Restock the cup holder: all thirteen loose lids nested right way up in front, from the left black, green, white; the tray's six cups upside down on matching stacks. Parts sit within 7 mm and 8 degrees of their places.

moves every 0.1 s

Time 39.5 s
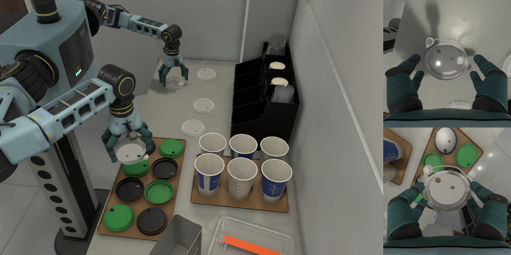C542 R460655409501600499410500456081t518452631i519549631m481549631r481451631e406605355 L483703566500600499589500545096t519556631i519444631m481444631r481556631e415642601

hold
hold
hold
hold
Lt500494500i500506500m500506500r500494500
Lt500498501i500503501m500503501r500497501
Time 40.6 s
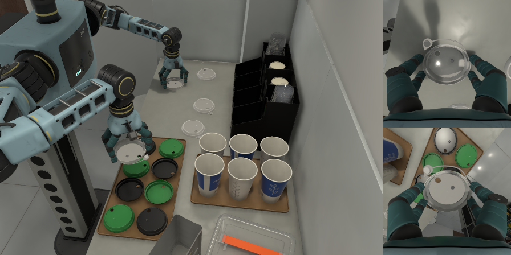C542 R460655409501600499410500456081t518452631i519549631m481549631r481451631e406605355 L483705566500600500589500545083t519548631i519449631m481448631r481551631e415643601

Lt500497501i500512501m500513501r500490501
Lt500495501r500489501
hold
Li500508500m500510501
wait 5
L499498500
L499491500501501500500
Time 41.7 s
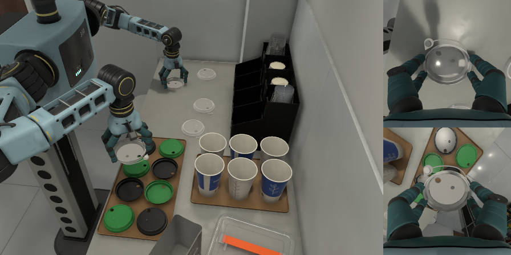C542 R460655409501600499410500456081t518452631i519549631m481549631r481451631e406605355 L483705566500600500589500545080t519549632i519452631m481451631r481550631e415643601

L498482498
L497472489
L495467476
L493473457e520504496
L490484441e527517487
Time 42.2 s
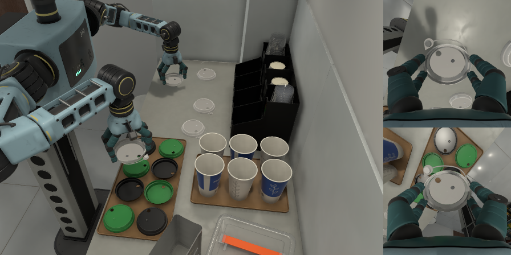C542 R460655409501600499410500456081t518452631i519549631m481549631r481451631e406605355 L482695560501600501590499544080t519548632i519452631m481451631r481550631e418641601

L489493430
L489497424e539530472
L489498422499500500500e546524470
L488499422e551517468
L488499422e554512464
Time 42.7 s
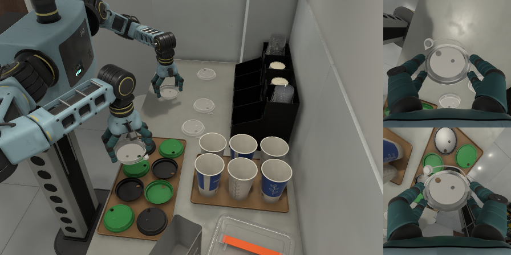C542 R460655409501600499410500456081t518452631i519549631m481549631r481451631e406605355 L478693531500600501590499545080t519548632i519452631m481451631r481550631e434651591

L488500423499500500500e555507459
L488502426e553503456
L489507432e547500456
L491518451e530502467
L494527471e513504481
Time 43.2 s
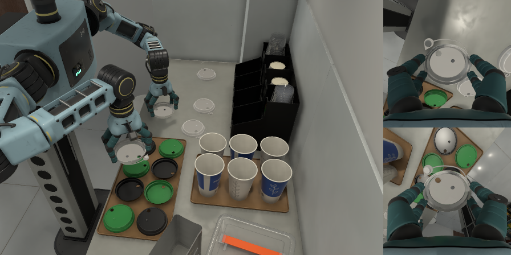C542 R460655409501600499410500456081t518452631i519549631m481549631r481451631e406605355 L474696502500600501589499545080t519548632i519452631m481451631r481550631e453654574

L496529488
L498525496
L499516500
L499508500
hold
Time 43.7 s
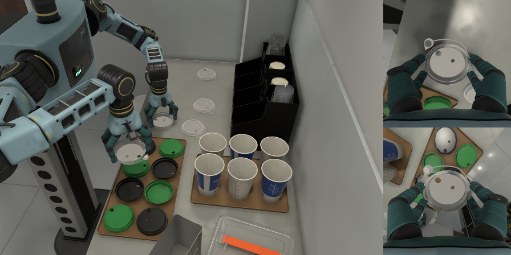C542 R460655409501600500410500456081t518452631i519549631m481549631r481451631e406605355 L473704499500600501590500545080t519548632i519452631m481451631r481550631e453655572

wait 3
Lt500497500i500504500m500505500r500495500
Lt500501500i500501500m500501500r500501500
Lt500502500i500498500m500498500r500502500
Lt500504500i500496500m500496500r500504500
Lt500506500i500492500m500494500r500505500
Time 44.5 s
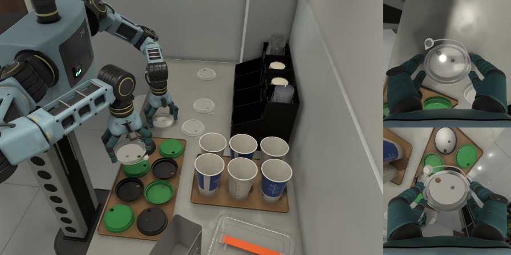C542 R460655409501600500410500456081t518452631i519549631m481549631r481451631e406605355 L474705499500600500590500545086t519552632i519449631m481448631r481554631e453655572

Lr500504500
Li500496500r500502500
Lm500499500
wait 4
L499494501
L499484501
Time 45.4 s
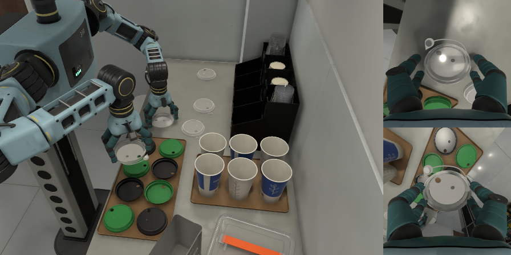C542 R460655409501600500410500456081t518452631i519549631m481549631r481451631e406605355 L473704499500600500590500545095t519556631i519444631m481444631r481556631e453655572

L500473501
L500464501499499500500
L499462501e514484500
L499463501e517479501
L499471501e516480501
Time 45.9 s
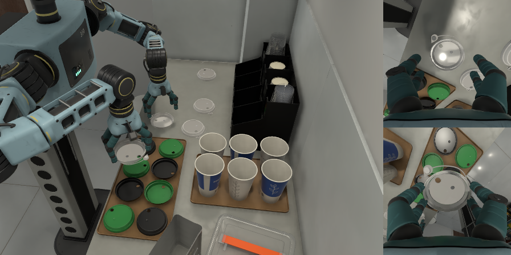C542 R460655409501600500410500456081t518452631i519549631m481549631r481451631e406605355 L474690499500600499589500545095t519556631i519444631m481444631r481556631e457651573

L499482501e510487500
hold
hold
hold
Rt501506501i499491501m499490501r499510501
hold
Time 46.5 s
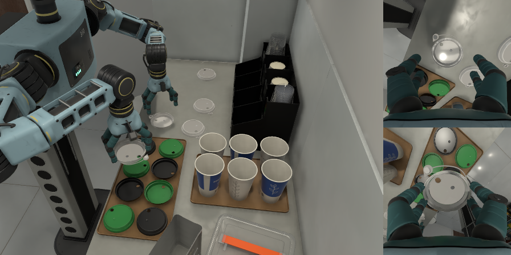C542 R460655409501600500410500456081t518452631i519549631m481549631r481451631e406605355 L474687499500600499589500545095t519556631i519444631m481444631r481556631e460647573

hold
Li500495500m500511501r500504501
Li500488497
Li500482493m500511500r500505500
Li500482492m500508499r500504499
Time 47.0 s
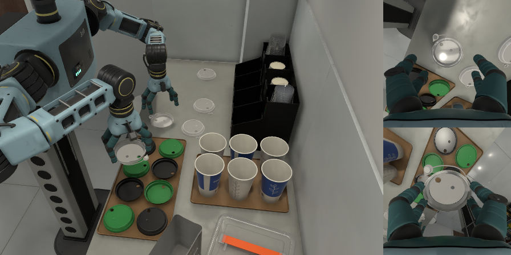C542 R460655409501600500410500456081t519452631i519549631m481549631r481451631e406605355 L474687499500600499589500545106t519556631i519434629m481454632r481560632e460647573

Li500486493m500506499
Li500491496
Li500494497r500501500
Li500495498
Li500495497
Li500495497
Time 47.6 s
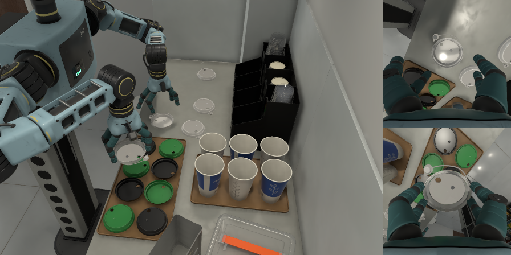C542 R460655409501600500410500456081t519452631i519549631m481549631r481451631e406605355 L474687499500600499589500545112t519556631i519417621m481459631r481563631e460647573

Li500495497
Li500496498
Li500496498
Li500496497
L501500493500509500500e509493494
L506499479500524500500i500498498e519489482
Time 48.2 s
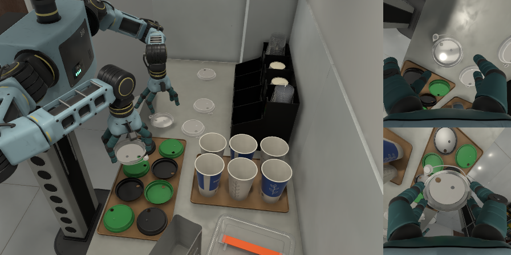C542 R460655409501600500410500456081t519452631i519549631m481549631r481451631e406605355 L474687499500600500590500544112t519556631i519409616m481459631r481563631e460647573

L511499463500541500500e527488466
L515498449500555499500
L517497441500563499500
L518497438500568499500
L517496441499565499500
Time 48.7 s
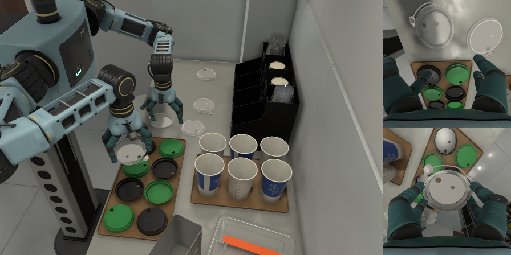C542 R460655409501600499410500456081t519452631i519549631m481549631r481451631e406605355 L479687482499600500599501483112t519556631i519408615m481459631r481563631e471642555

L515497448499558499500
L511497461499544499500
L506498477499527499500
hold
hold
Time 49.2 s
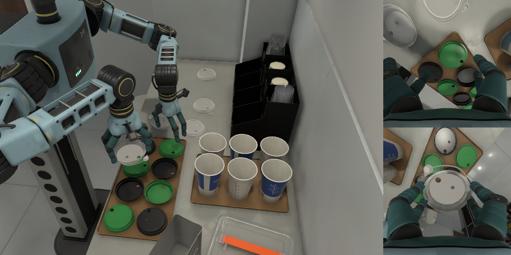C542 R460655409501600500410500456081t519452631i519549631m481549631r481451631e406605355 L484686465500600501568501426112t519556631i519408615m481459631r481563631e475638540

hold
hold
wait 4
L499500502
hold
hold
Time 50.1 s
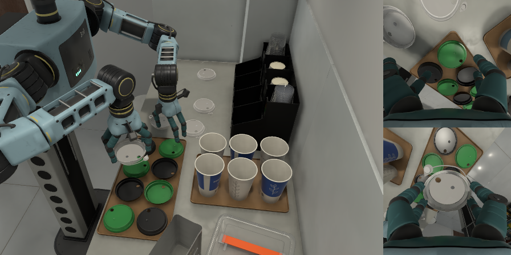C542 R460655409501600500410500456081t519452631i519549631m481549631r481451631e406605355 L484686464500600500566500425112t519556631i519408615m481459631r481563631e475638540

hold
L499513501
L498527501
L498537501
L498538501
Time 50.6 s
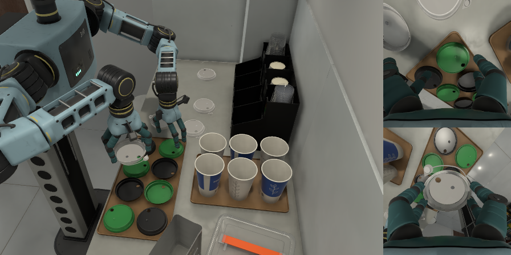C542 R460655409501600500410500456081t519452631i519549631m481549631r481451631e406605355 L484694464500600500566500425112t519556631i519408615m481460631r481563631e474640540

L498533501
L498526501
L499516501
L499508501
hold
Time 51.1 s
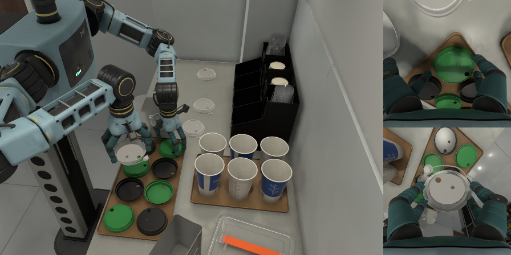C542 R460655409501600500410500456081t519452631i519549631m481549631r481451631e406605355 L484703464500600500566500425112t519556631i519408615m481460631r481563631e472644540

hold
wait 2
L502499502500499500500
L504499503
L504499503
hold
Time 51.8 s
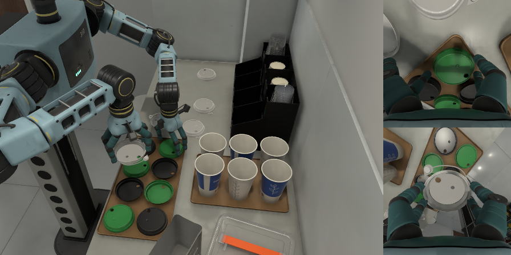C542 R460655409501600500410500456081t519452631i519549631m481549631r481451631e406605355 L485703465500600500567500426112t519556631i519408615m481460631r481563631e473644540

hold
hold
hold
Rt499505501i501490501m501490501r501510501 Lt500497500m500514500r500497500
hold
Rt499506500i501490500m501490500r501510500 Lm500511500
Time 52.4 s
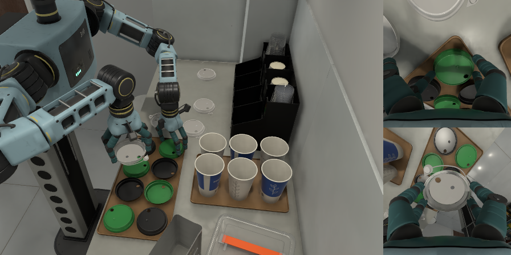C542 R460655409501600500410500456081t519452632i519549632m481549631r481451631e406605355 L485703465500600500567500426112t519553631i519408615m481469631r481562631e473643540

Ri501491500m501490500r501510500 Lm500506500
Ri501491500m501490500r501510500 Lm500507500r500497501
Ri501490501m501490501r501510501 Lm500509499r500495501
Ri501490501m501490501r501510501 Lm500511498r500493501
Lm500512497r500491502
Lr500489502
Lm500511497r500488503
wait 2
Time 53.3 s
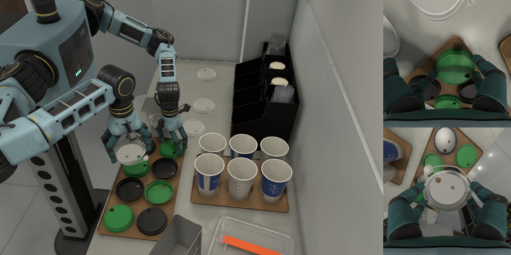C542 R460655409501600500410500456081t518452631i519549631m481550631r481451631e406605355 L485703465500600500567500426112t519553631i519408615m481473631r481561631e473643540

L500493501
L500484502
L503471506500499500500
L508461513499498499500m500492502r500507499
L518461526499495497500r500509498
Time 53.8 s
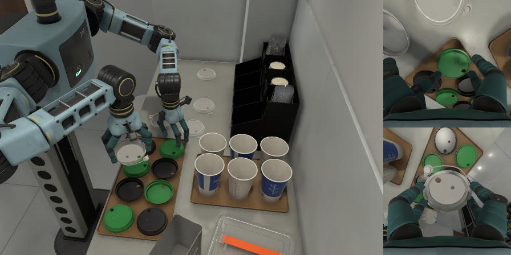C542 R460655409501600500410500456081t518452631i519549631m481550631r481451631e406605355 L487694467501600499568499427112t519553631i519408615m481479630r481555633e474641542

L522470532499493496500m500492502
L517483525
hold
hold
hold
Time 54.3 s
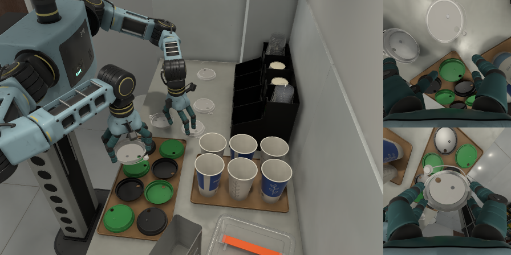C542 R460655409501600500410500456081t518452631i519549631m481550631r481451631e406605355 L492688474504600499572496430112t519553631i519408615m481473631r481560631e475637550

hold
hold
Lt500503500m500495500r500503500
Lm500487500
hold
hold
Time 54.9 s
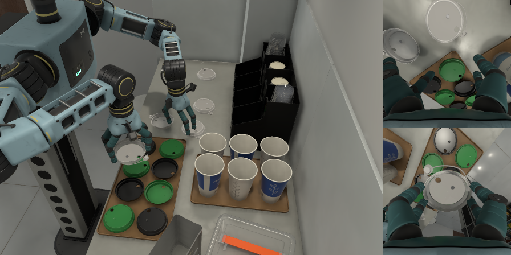C542 R460655409501600500410500456081t518452631i519549631m481550631r481451631e406605355 L492688474504600499572496431112t519556631i519408615m481464631r481563631e475637550

hold
Lm500498500
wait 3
L491497491500502501500
L484496480500504502500
L478494473501506503500
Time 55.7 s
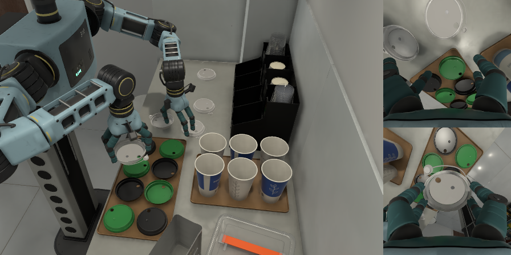C542 R460655409501600500410500456081t518452631i519549631m481550631r481451631e406605355 L491687473503600499571497430112t519556631i519408615m481460631r481563631e475637547

L478494472501506503500
L483496480
L490498489500503501500
hold
hold
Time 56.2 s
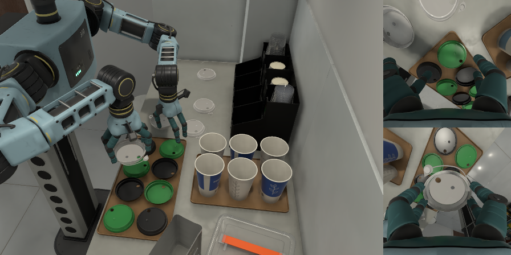C542 R460655409501600500410500456081t518452631i519549631m481550631r481451631e406605355 L485686464500600500566500425112t519556631i519408615m481460631r481563631e476637540

hold
L499499501
hold
hold
hold
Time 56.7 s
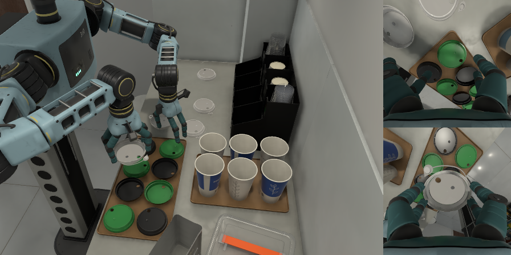C542 R460655409501600500410500456081t518452631i519549631m481550631r481451631e406605355 L485686464500600500566500425112t519556631i519408615m481460631r481563631e476637540

L500514501
L500528501500499500500
L500538500
L499539500
L499534501
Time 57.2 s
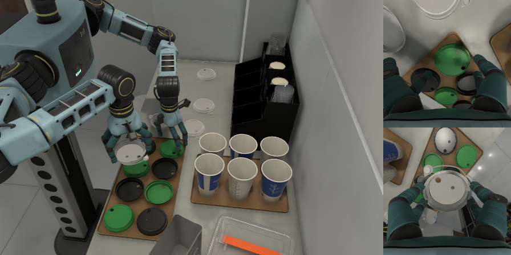C542 R460655409501600500410500456081t518452631i519549631m481550631r481451631e406605355 L485696463500600500567500426112t519556631i519408615m481460631r481563631e474641539

L498527501499500500500
L499517501
hold
hold
hold
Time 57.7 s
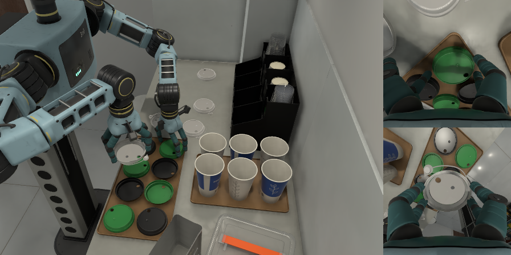C542 R460655409501600500410500456081t518452631i519549631m481550631r481451631e406605355 L485703463500600500567500426112t519556631i519408615m481460631r481563631e473643539

hold
L501500503
L503500504
L503499504
L502499503
hold
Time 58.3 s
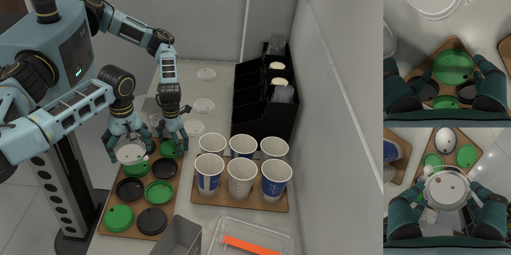C542 R460655409501600500410500456081t518452631i519549631m481550631r481451631e406605355 L486703464500600500567500426112t519556631i519408615m481460631r481563631e473643540

hold
hold
Lt500497500m500513500r500497500
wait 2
Lm500508499r500498500
Lm500511498r500496501
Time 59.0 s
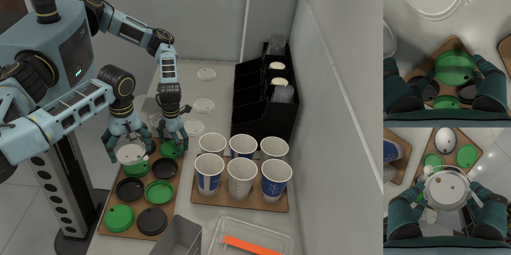C542 R460655409501600500410500456081t518452631i519549631m481550631r481451631e406605355 L486703464500600500567500426112t519553631i519408615m481469632r481562630e473643540

Lm500512498r500494502
Lr500492502
Lr500489503
Lm500510498r500486503
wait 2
L499492501501501499500
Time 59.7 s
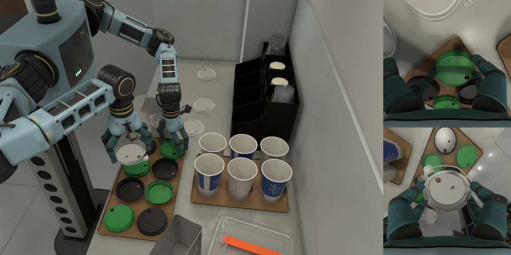C542 R460655409501600500410500456081t518452631i519549631m481550631r481451631e406605355 L486703464500600500567500426112t519553631i519408615m481471632r481562630e473643540

L500483502
L503470506501500499500
L508461513500498499500
L518461527499494497500
L528466539499491495500
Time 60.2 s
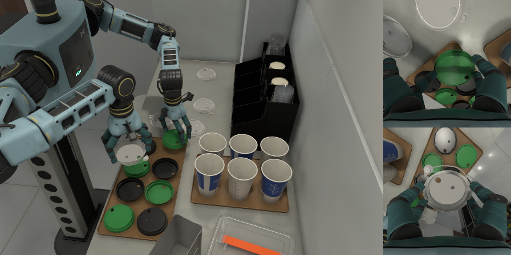C542 R460655409501600500410500456081t518452631i519549631m481550631r481451631e406605355 L490691469503600500569498428112t519553631i519408615m481471632r481562630e475638543

L535472549499489494500
L538476553499489494500
L538477554499489494500
L538477554499488494500
L539477554498488494500
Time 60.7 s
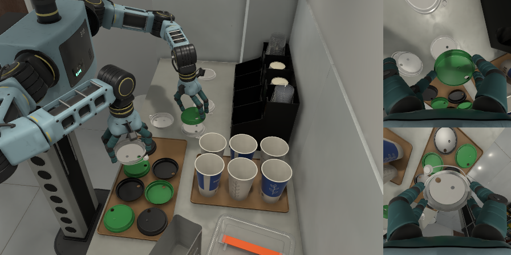C542 R460655409501600500410500456081t518452631i519549631m481550631r481451631e406605355 L506681490511599499579490440112t519553631i519408615m481471632r481562630e474633561

L539477554498488494500
L539477554498489493500
L539477554498489493500
L539477554497488493500
L538477554497488494500
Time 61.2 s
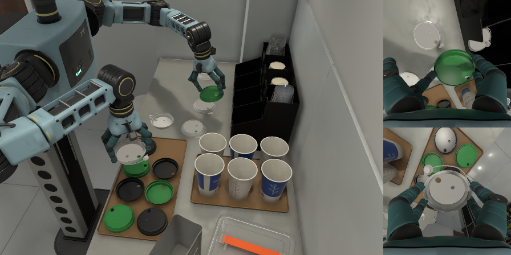C542 R460655409501600500410500456081t518452631i519549631m481550631r481451631e406605355 L522672511520598497587481454112t519553631i519408615m481471632r481562630e469627574

L538477553497488494500
L537478552497489494500
L534479547497490494500
L529483540497492494500
L519488527498494496500
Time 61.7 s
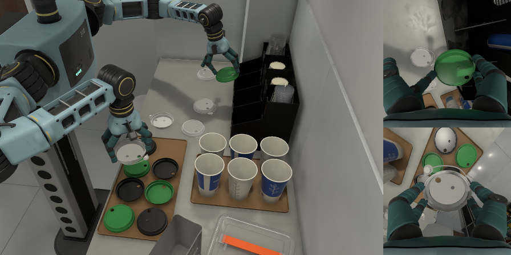C542 R460655409501600500410500456081t518452631i519549631m481550631r481451631e406605355 L536665528527596496590473466112t519553631i519408615m481471632r481562630e465623582

hold
hold
hold
hold
hold
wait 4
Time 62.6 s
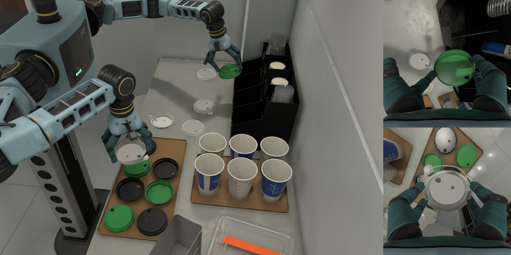C542 R460655409501600500410500456081t518452631i519549631m481550631r481451631e406605355 L538663532529596496591471469112t519553631i519408615m481471632r481562630e464623583

L513502498
L528506497
L541511497
L545516497500499499500
L536527497
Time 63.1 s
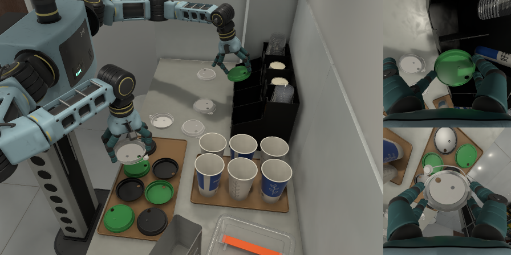C542 R460655409501600499410500456081t518452631i519549631m481550631r481451631e406605355 L549666531528596496591472469112t519553631i519408615m481471632r481562630e470623574

L524538498
L512547500
L505551500501500500500
L502549501501500504500
L501545500501500507500
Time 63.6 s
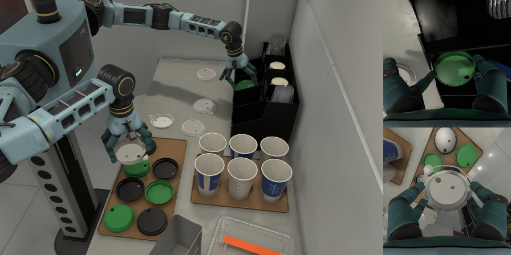C542 R460655409501600499410500456081t518452631i519549631m481550631r481451631e406605355 L556684530527596497591473470112t519553631i519408615m481471632r481562630e472629567

L501538500501500508500
L500530500501500506500
L499518500
L498509501501500501500
hold
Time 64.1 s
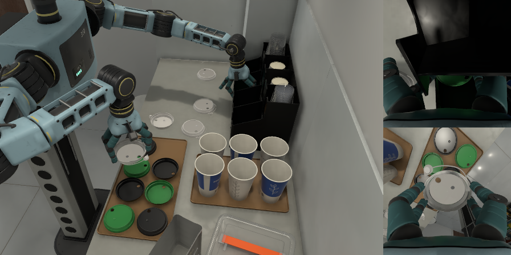C542 R460655409501600500410500456081t518452631i519549631m481550631r481451631e406605355 L556695530519598498593481469112t519553631i519408615m481471632r481562630e474632559

hold
hold
hold
L499499500t500503500m500486500r500499500
Lm500483500r500499500
Lm500482500r500501500
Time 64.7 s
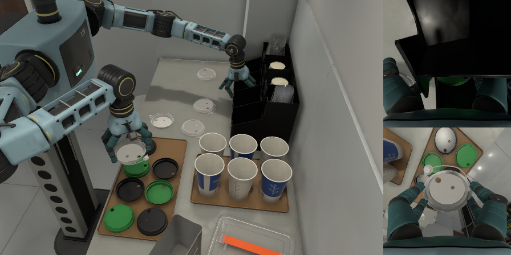C542 R460655409501600500410500456081t518452631i519549631m481550631r481451631e406605355 L556696530519598498593481469112t519555631i519408615m481462632r481561631e475632559

Lm500492499
Lm500502499
Lm500506500
Lm500505500
Lr500500501
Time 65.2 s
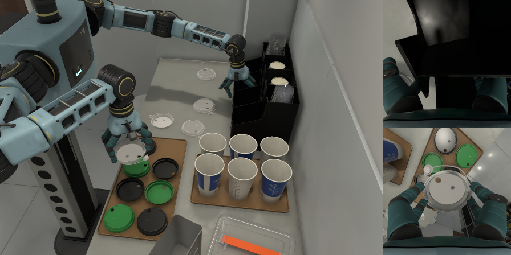C542 R460655409501600500410500456081t518452631i519549631m481550631r481451631e406605355 L556695530519598498593481469112t519556631i519408615m481458631r481563630e475632559

hold
hold
L497486501499500498500
L496472501498500495500
L496456502498500493500
L495447501498500492500
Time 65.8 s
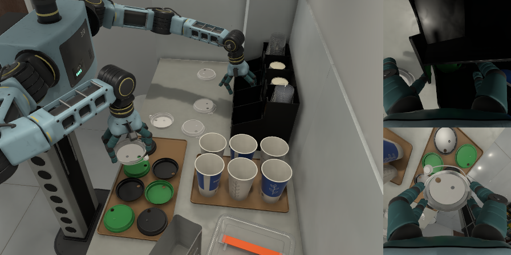C542 R460655409500600500410500456081t518452631i519549631m481550631r481451631e406605355 L556689530523597497592477469112t519556631i519408615m481460631r481563631e473630564

L494442499499500493500
L492442495
L488451489
L485463486
L487477487
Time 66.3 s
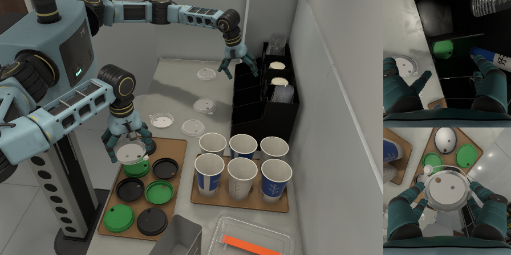C542 R460655409501600500410500456081t518452631i519549631m481550631r481451631e406605355 L553668528530595496591470470112t519556631i519408615m481460631r481563631e472624571

hold
hold
hold
hold
hold
hold
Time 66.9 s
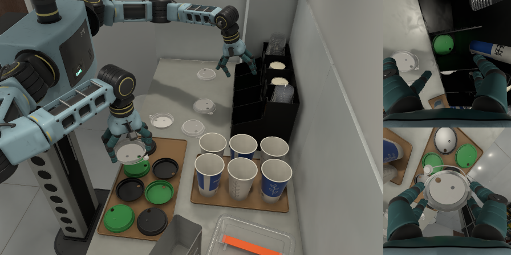C542 R460655409501600500410500456081t518452631i519549631m481550631r481451631e406605355 L551665526529596496591471470112t519556631i519408615m481460631r481563631e472623571

L482496503
L465493503500500501500
L447495496500501502500
L436499486501502503500
L433507473501503505500
